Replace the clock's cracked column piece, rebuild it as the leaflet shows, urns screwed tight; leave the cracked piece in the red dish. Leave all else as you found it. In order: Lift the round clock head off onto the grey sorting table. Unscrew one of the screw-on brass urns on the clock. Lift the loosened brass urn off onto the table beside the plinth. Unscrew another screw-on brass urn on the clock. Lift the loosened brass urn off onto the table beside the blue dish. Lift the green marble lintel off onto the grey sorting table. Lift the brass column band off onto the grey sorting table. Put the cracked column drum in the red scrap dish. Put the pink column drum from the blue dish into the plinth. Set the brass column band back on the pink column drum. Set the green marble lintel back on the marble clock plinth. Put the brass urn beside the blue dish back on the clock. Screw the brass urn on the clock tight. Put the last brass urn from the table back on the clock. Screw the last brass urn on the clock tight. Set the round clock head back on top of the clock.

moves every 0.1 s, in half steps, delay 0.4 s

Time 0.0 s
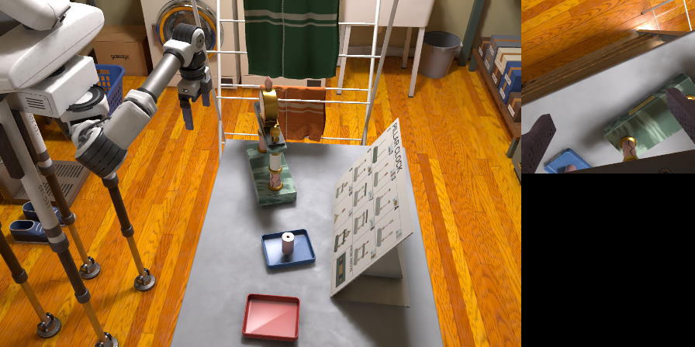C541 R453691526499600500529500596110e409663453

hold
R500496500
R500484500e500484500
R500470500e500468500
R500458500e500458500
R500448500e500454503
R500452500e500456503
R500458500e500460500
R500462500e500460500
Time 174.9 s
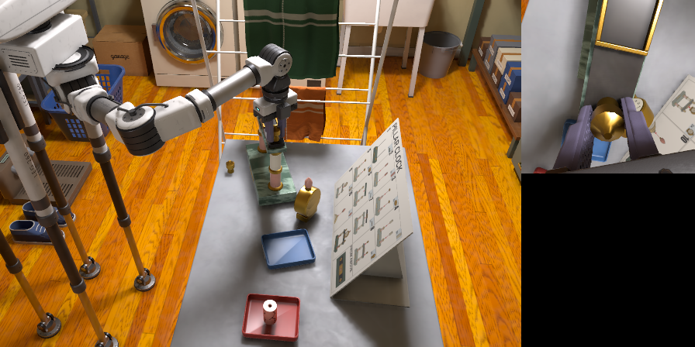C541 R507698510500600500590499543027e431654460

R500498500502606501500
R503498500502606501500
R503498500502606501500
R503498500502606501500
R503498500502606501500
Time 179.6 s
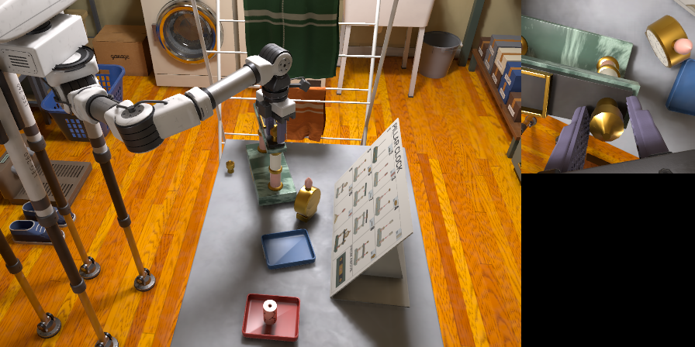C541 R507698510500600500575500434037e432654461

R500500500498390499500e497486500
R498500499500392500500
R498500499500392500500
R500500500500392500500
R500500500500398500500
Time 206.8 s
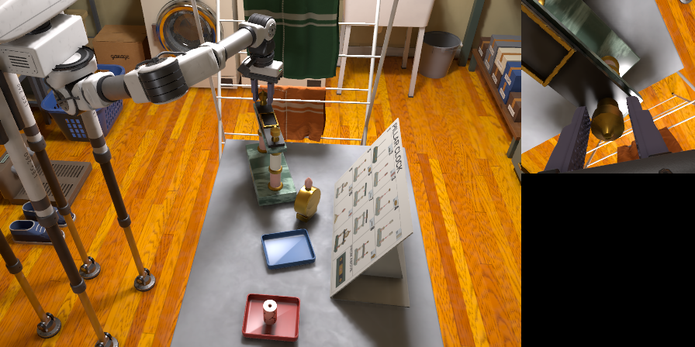C541 R498697555500600500409500541037e444636482

R500500500500390500500
R500500500500390500500
R500500500498390499500e510530497
R500500500498388499500
R500500500500388500500
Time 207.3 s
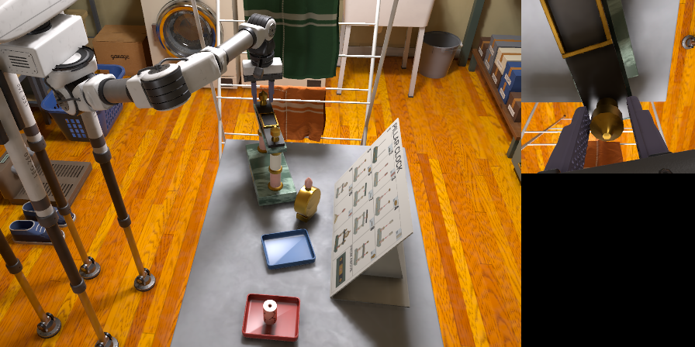C541 R498698555500600500405500469037e445641481

R501500498500390500500
R500500500500390500500
R500500500500390500500
R500502500500390500500
R500500500500390500500
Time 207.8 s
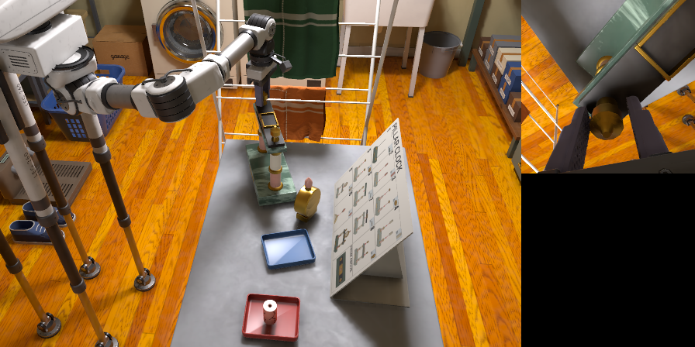C541 R498697555500600500478500402037e447648480

R498500499500388500500
R498500499500388500500e506522502
R500500500500390500500
R500500500498390499500e499490502
R500500500498388499500
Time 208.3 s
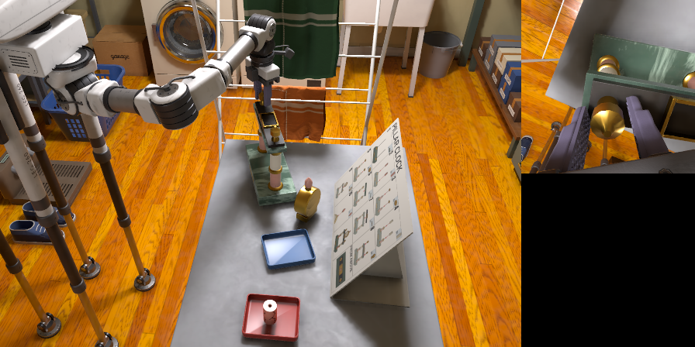C541 R498697555500600500572500431037e448652480

R500500500500388500500
R500502500502390501500
R501500498500390500500e498494499
R500498500500390500500e496480499
R500498500500390500500
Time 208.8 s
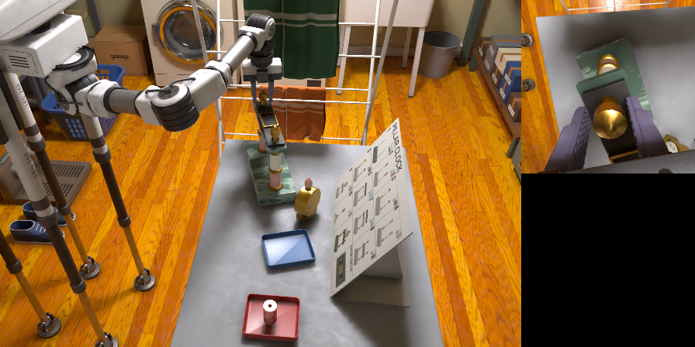C541 R498697555500600500596500526037e449654480

R500502500500388500500
R500502500500388500500
R500500500498390499500e500492503
R500498500498390499500e496482499
R500498500500396500500
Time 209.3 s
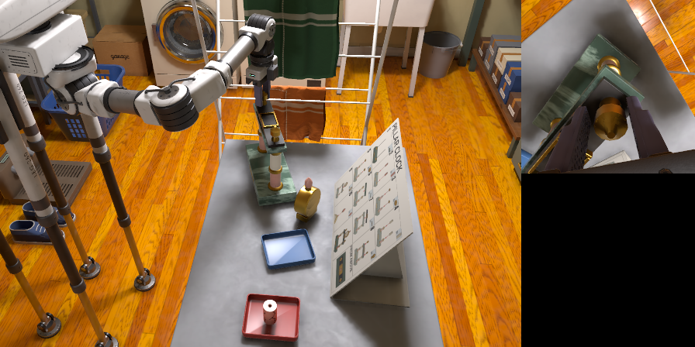C541 R498697555500600500527500596037e448654480

R500502500499434502500
R500502500500476500500
R500500500
R500498500500500500463
hold
